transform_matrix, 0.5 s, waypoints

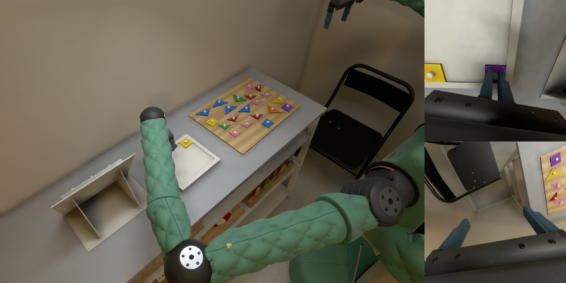R 698 -324 307, 0 0 -100, 0 100 0, 110. L 684 610 35, 0 0 -100, 2 100 0, 11. Camera 5 847 912, 54 -38 -75, -58 -81 -1
right matrix: -1.000 0.000 -0.002 0.698 0.000 1.000 -0.002 -0.324 0.002 -0.002 -1.000 0.307; gripper: 0.110
left matrix: -1.000 0.023 -0.002 0.684 0.023 1.000 -0.003 0.610 0.002 -0.003 -1.000 0.035; gripper: 0.011

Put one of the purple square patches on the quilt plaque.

right matrix: -1.000 0.000 -0.001 0.698 0.000 1.000 -0.001 -0.324 0.001 -0.001 -1.000 0.307
left matrix: -1.000 0.022 -0.003 0.684 0.022 1.000 -0.004 0.610 0.003 -0.005 -1.000 0.035; gripper: 0.026
